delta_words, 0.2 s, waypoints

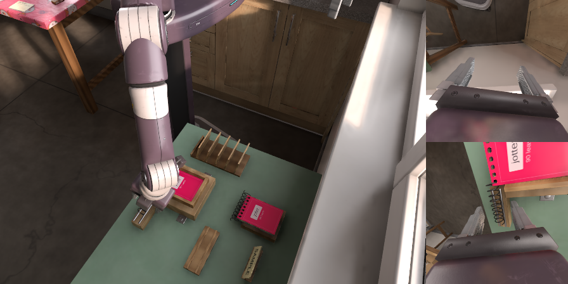R -172 743 374, -29 94 20, 84 35 -42, 60. L 418 524 959, 0 100 0, 66 0 75, 94. Base. Camera 796, 0 79 61, 100 0 0

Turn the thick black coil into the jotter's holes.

R right 1 up 12 away 3 tipnear 3 tipright 8 L right 0 tipaway 0 B500500500
